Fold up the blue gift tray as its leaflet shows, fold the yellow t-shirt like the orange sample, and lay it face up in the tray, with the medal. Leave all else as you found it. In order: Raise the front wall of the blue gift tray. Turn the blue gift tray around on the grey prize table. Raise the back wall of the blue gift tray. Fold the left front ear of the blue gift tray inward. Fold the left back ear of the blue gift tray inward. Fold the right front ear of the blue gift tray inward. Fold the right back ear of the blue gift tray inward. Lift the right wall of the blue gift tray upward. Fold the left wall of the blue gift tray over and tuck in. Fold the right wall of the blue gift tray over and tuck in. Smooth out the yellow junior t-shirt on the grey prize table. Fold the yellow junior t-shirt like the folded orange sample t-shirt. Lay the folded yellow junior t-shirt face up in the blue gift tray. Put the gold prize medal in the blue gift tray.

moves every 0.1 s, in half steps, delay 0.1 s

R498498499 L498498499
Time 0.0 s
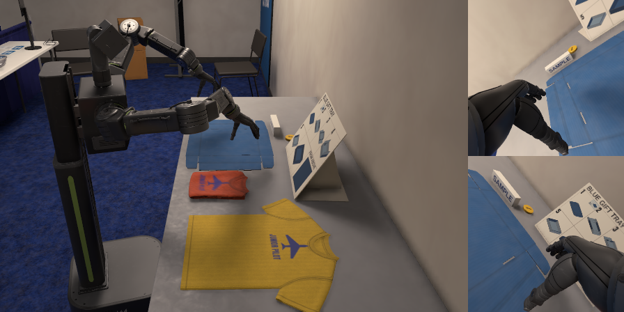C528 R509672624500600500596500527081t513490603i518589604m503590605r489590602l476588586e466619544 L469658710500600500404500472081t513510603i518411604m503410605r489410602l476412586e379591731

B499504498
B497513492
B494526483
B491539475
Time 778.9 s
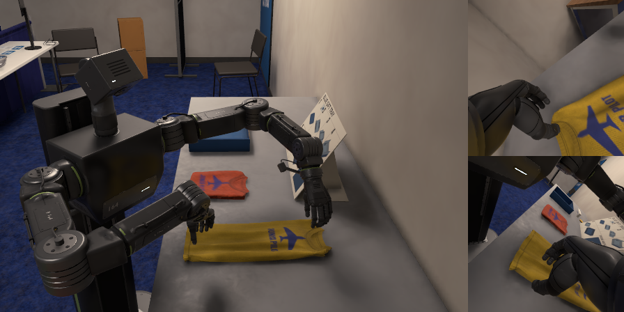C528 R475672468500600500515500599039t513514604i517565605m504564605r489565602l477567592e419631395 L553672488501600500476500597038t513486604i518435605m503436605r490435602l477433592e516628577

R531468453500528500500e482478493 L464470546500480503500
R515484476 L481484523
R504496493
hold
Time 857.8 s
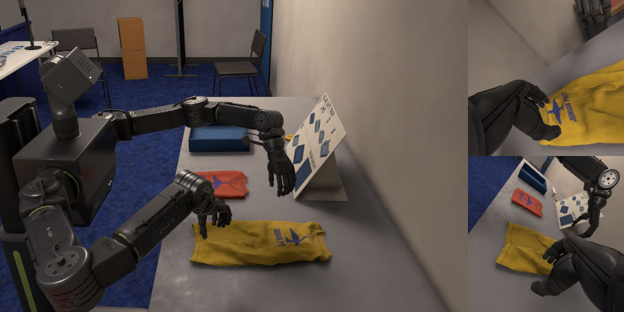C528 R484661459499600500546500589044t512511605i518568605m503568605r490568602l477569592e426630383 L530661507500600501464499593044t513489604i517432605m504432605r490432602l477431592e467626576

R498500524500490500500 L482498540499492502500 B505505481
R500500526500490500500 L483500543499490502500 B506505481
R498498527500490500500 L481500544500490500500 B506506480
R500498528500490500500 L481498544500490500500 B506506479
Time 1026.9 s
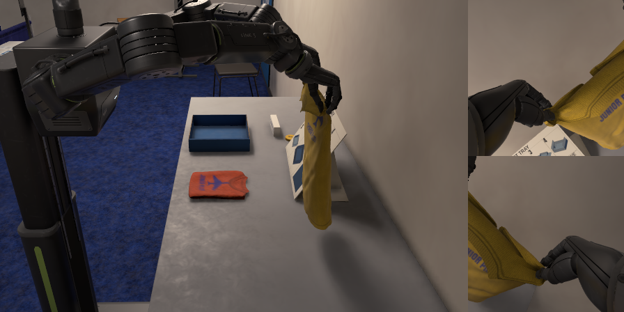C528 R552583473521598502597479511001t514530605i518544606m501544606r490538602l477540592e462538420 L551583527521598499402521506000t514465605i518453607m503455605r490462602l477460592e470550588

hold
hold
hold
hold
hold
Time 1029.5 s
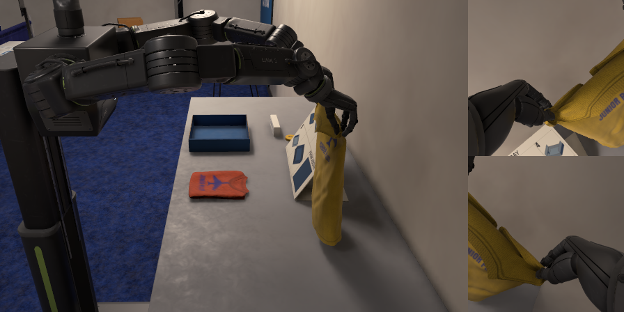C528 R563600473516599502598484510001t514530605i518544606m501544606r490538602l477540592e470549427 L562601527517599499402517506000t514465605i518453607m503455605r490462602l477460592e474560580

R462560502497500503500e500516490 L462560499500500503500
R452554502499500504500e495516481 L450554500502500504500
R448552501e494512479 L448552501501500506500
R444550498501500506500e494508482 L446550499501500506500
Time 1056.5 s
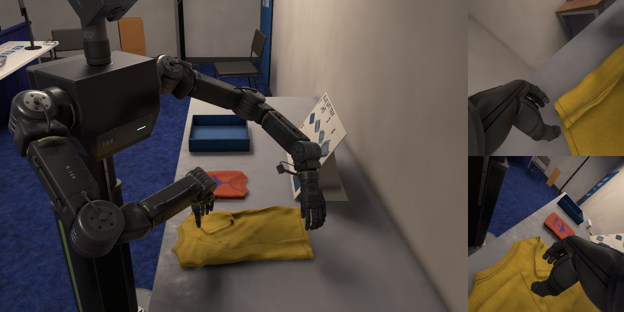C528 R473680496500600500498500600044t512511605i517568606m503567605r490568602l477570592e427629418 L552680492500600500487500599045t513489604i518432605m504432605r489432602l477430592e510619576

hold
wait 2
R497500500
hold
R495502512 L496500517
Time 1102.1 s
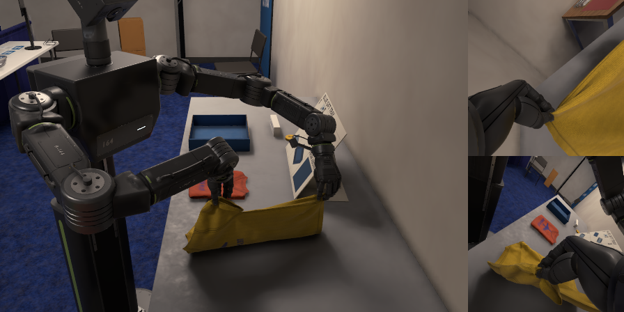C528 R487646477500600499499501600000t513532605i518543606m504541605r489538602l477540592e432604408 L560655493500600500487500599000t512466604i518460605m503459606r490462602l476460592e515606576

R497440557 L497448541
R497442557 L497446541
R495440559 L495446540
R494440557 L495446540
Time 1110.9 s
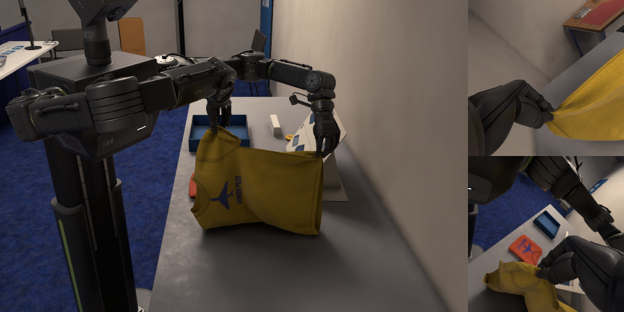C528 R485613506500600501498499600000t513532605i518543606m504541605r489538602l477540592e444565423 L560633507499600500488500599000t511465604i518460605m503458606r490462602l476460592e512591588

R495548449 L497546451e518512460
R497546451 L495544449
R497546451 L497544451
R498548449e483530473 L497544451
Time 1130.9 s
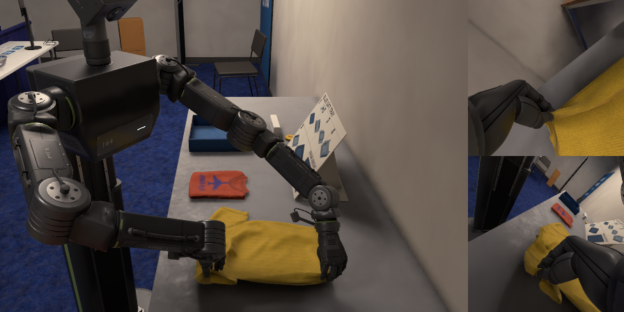C528 R482678438500600500498500600000t512532605i518542605m504541605r489538602l477540592e419605399 L557690446500600500487500599000t511465604i518460605m503458606r490462602l476460592e507618518

R485522477e496508499 L485504496
R485524477e497510500 L484504494
R487524479 L484504494
R485526480 L484504494
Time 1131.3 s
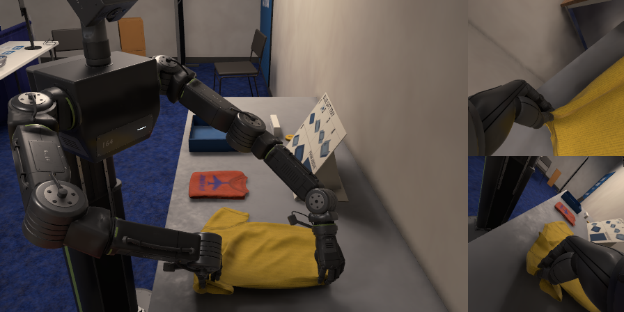C528 R480683433500600500498500600000t512532605i518542605m504541605r489538602l477540592e417607399 L555692445500600500487500599000t511465604i518460605m503458606r490462602l476460592e506619517

R485524480 L485504496
R487524479 L484502494
R487524479 L484502494
R487524479 L485504496
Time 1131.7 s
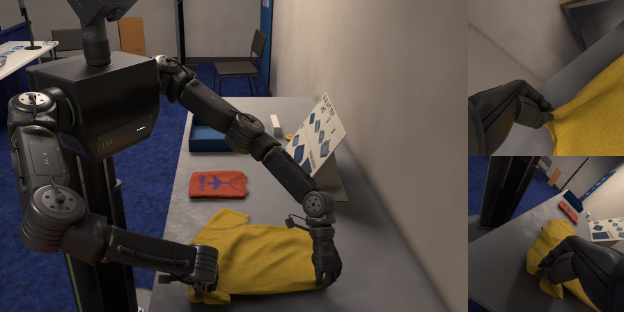C528 R478687430500600500498500600000t512532605i518542605m504541605r489538602l477540592e416609399 L553693443500600500487500599000t511465604i518460605m503458606r490462602l476460592e505620517

R485524480 L485504496
R485524477 L485504496
R485524480 L485504496
R490516487 L488502498
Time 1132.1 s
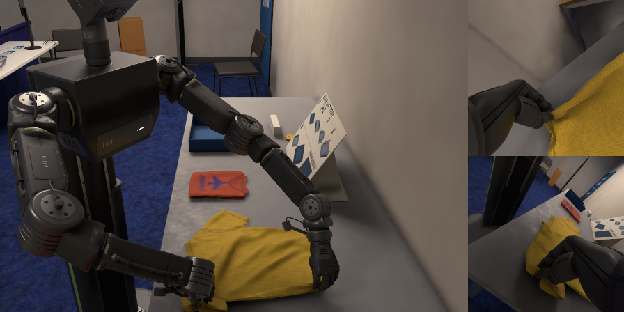C528 R475692426500600500498500600000t512532605i518542605m504541605r489538602l477540592e415611399 L551694442500600500487500599000t511465604i518460605m503458606r490462602l476460592e505621516

R494508495
hold
hold
hold
hold
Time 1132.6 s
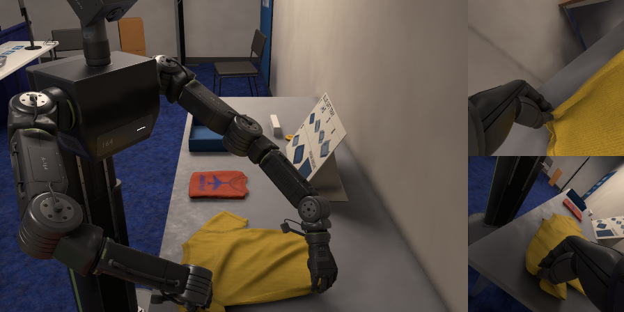C528 R474694424500600500498500600000t512532605i518542605m504541605r489538602l477540592e414613399 L550695441500600500487500599000t511465604i518459605m503458606r490462602l476460592e504621515

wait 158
R499498502
R499496502e506500499 Le506500502
Re503504497 L497494503e514506514
Re498510493 Le522512524
Re496518492 Le527516527
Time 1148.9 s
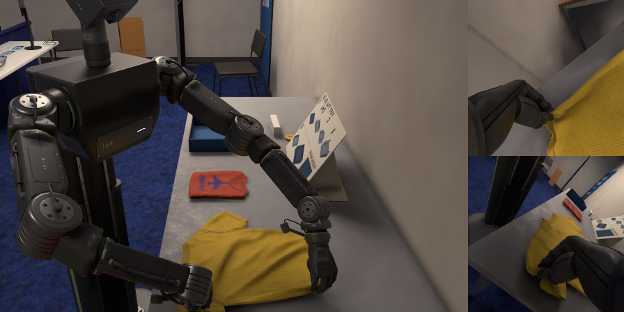C528 R474694424500600500498500600000t512532605i518542605m504541605r489538602l477540592e414612399 L550694441500600500487500599000t511465604i518459605m503458606r490462602l476460592e505621516

Re495520491 Le525518526
Re495522491 Le524520525
Re495522491 Le520520519
Re495522493 Le517520517
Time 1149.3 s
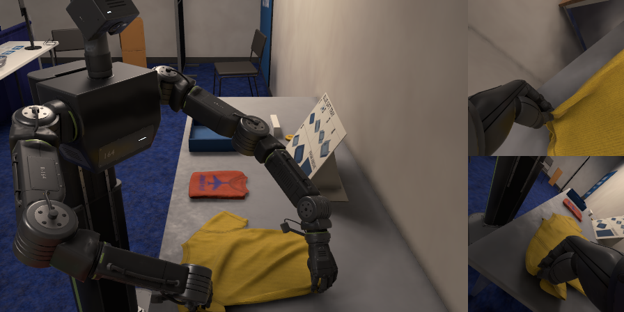C528 R474694424500600500498500600000t512532605i518542605m504541605r489538602l477540592e413615397 L550694441500600500487500599000t511465604i518459605m503458606r490462602l476460592e510624522

R499500502e497520495 L495498503e512518510
Re498518496 L497500503e508516506
Le504512501
hold
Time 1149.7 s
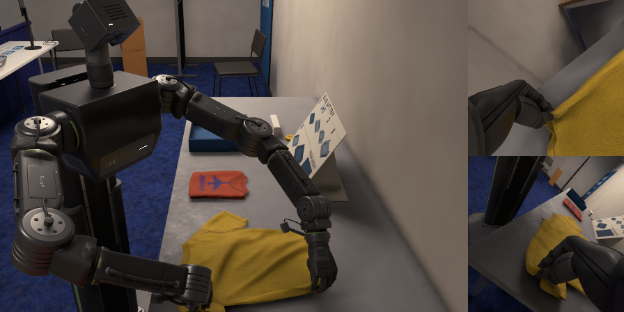C528 R474694424500600500498500600000t512532605i518542605m504541605r489538602l477540592e411619395 L550695441500600500487500599000t511465604i518459605m503458606r490462602l476460592e513627525

hold
L496498502
hold
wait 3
R497500503 L496498492
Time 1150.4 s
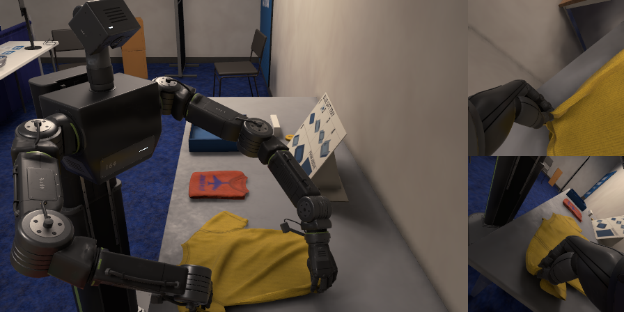C528 R475694424500600500498500600000t512532605i518542605m504541605r489538602l477540592e411619395 L550694441500600500487500599000t511465604i518459605m503458606r490462602l476460592e513627526

R498500506 L497498482
R498500506 L496500473
R499500507 L494500469
R499502507 L494500469
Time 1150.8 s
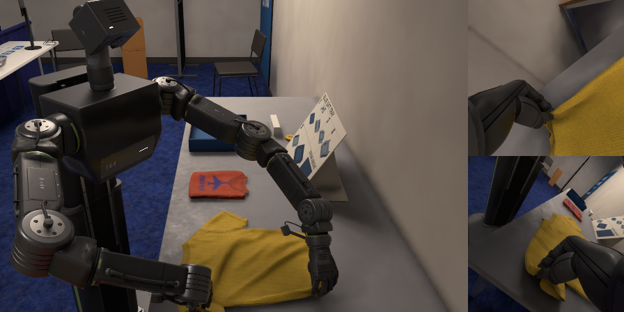C528 R474694424500600500498500600000t512532605i518542605m504541605r489538602l477540592e411619395 L550695437500600500487500599000t511465604i518459605m503458606r490462602l476460592e511628520

R498502509 L496500471
R498502509 L496500471500500497500
R499500507501500498500 L495500475
R499500504 L494500482
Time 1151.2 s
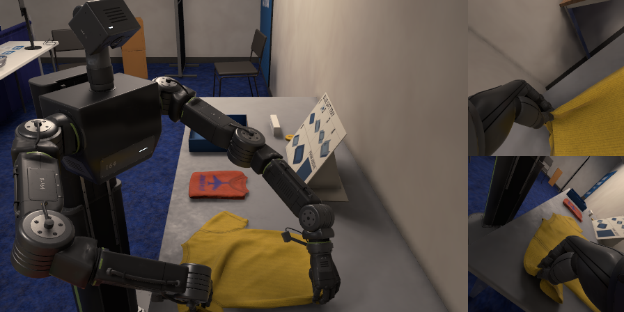C528 R474695426500600500498500600000t512532605i518542605m504541605r489538602l477540592e411619395 L550695432500600500487500599000t511465604i518459605m503458606r490462602l476460592e507629513

hold
L494498501500500500500
hold
hold
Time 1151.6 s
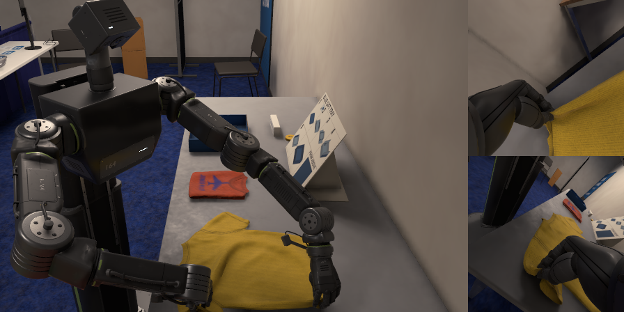C528 R474695426500600501498499600000t512532605i518542605m504541605r489538602l477540592e411620395 L550695430500600500487500599000t511465604i518459605m503458606r490462602l476460592e502629506

hold
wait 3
L498498506
hold
hold
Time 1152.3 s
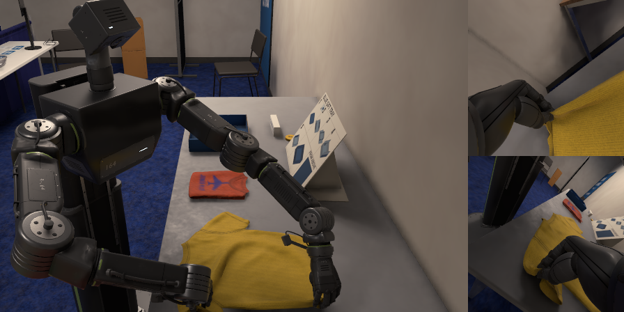C528 R474695426500600501498499600000t512532605i518542605m504541605r489538602l477540592e411620395 L550695430500600500487500599000t511465604i518459605m503458606r490462602l476460592e502629506

L495496506
hold
hold
hold
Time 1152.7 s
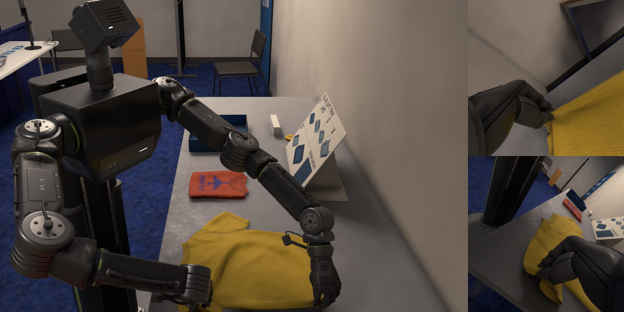C528 R474695426500600501498499600000t512532605i518542605m504541605r489538602l477540592e411620395 L550695430500600500487500599000t511465604i518459605m503458606r490462602l476460592e502629506

hold
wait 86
R501484511 L498492506
R504470517 L501488508
R508458522 L502484510
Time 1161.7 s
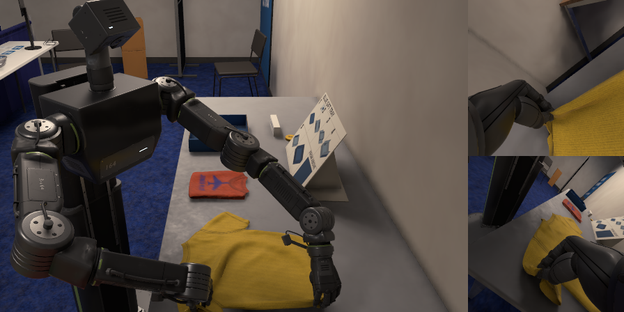C528 R475694426500600501498499600000t512532605i518542605m504541605r489538602l477540592e411620395 L550695430500600500487500599000t511465604i518459605m503458606r490462602l476460592e502629506

R508456525499500502500 L504484511
R508456525 L502482510
R508456525e510476500 L502482510
R510458526e516478503 L503484513497500500500
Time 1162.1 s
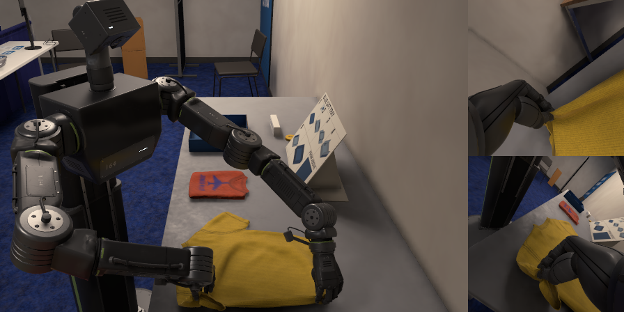C528 R476686430500600500498500600000t512532605i518542605m504541605r489538602l477540592e412616395 L551693431500600500487500599000t511465604i518459605m503458606r490462602l476460592e504628508

R508460530e512476502 L501486514496500499500
R509466536 L503488515493500499500
R508472540 L502488517493500499500
R508474543 L502488517493500499500
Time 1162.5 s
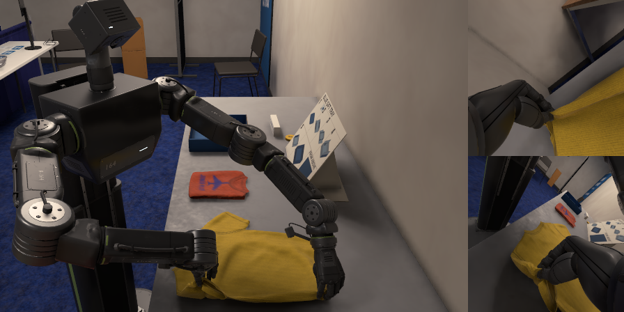C528 R478679436500600500498500600000t512532605i518542605m504541605r489538602l477540592e414612395 L553690433501600497487503599000t511465604i518459605m503458606r490462602l476460592e508627515

R508476543 L502488517493500499500i496522487
R507476545 L502488517493500499500
R508476543 L502488517493500499500
R508476543 L502490517493500499500
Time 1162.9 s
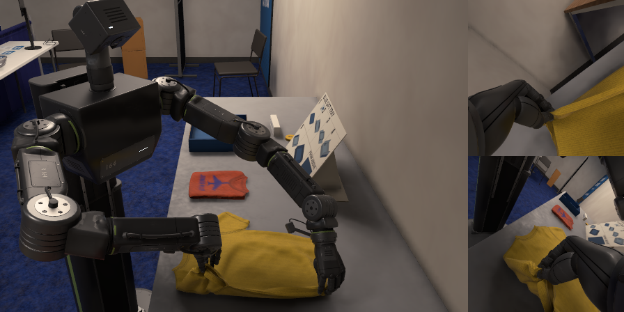C528 R479676443500600500498500600000t512532605i518541605m504541605r489538602l477540592e416610396 L553689435501600494487506599000t511465604i518459605m503458606r490462602l476460592e511627519

R508478543 L503492518493500499500
R509490546 L502496517492500501500
R506502546e525498513 L503498518490500500500
R506510549 L502502517490500500500
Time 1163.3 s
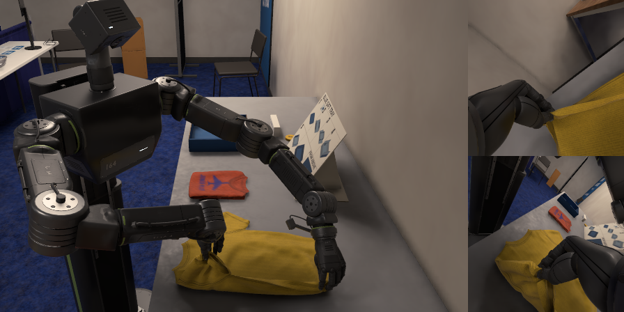C528 R481673450500600500498500600000t512532605i518541605m504541605r489538602l477540592e419609397 L554688437502599489487511599000t511465604i518460605m503458606r490462602l476460592e513628525

R506512546 L502502520491500498500
R506514546 L500502518491500498500
R506514546 L500502518490500500500
R504514548 L502504517490500500500
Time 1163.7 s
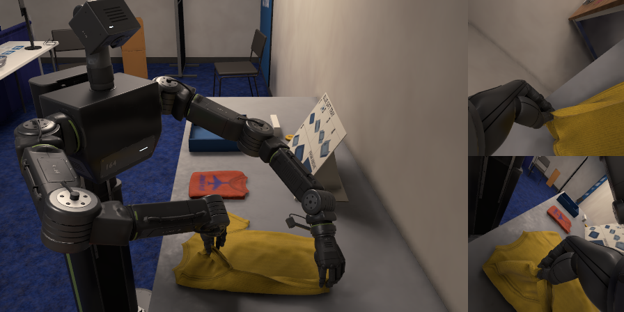C528 R483676459499600500498500600000t512532605i518541605m504541605r489538602l477540592e425610401 L555689440503599483487517598000t511465604i518460605m503458606r490462602l476460592e514630531

R504514548 L502504517490500500500
R506516546 L502504517493500499500
R505520544e531508523 L500506516493500499500
R503526537 L498508514493500499500
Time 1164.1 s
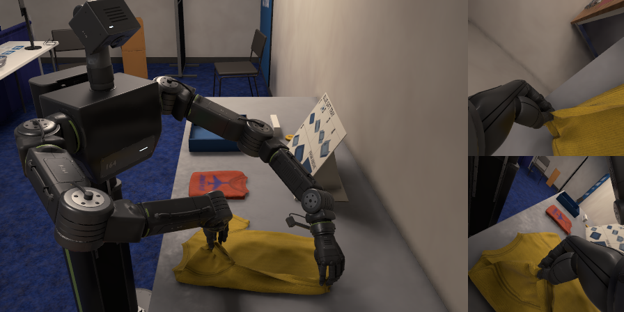C528 R484678466499600500498500600000t512532605i518541605m504541605r489538602l477540592e428612403 L556690442503598479488522597000t511465604i518460605m503458606r490462602l476460592e514632534

R502532533 L500508516493500499500
R503538528 L500508516493500499500
R503540528 L498508514493500499500
R503538528 L498508514493500499500
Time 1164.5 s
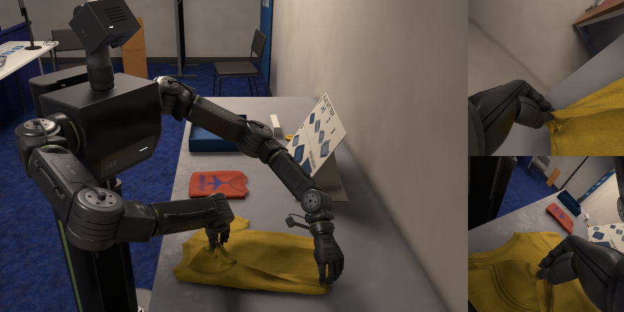C528 R485684472499600500498500600000t512532605i518541605m504541605r489538602l477540592e432614407 L556691445503597474488526596000t511465604i518460605m503458606r490462602l476460592e514634537

R501538530 L498510514493500499500
R501538527 L501508514494500498500
R501538527 L500508513494500498500
R500526518 L498504509
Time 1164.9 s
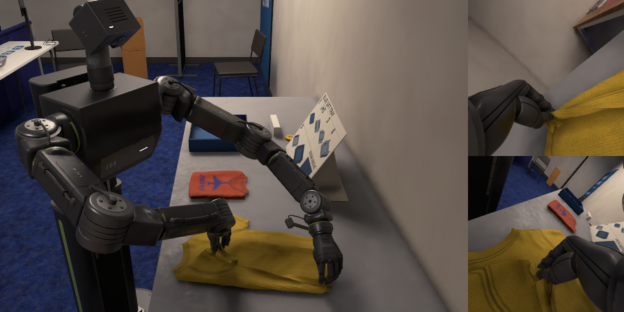C528 R485692477499600500498500600000t512532605i518541605m504541605r489538602l477540592e436620411 L557694447504595470488530595000t511465604i518460605m503458606r490462602l476460592e513637541

hold
hold
L497496500
hold
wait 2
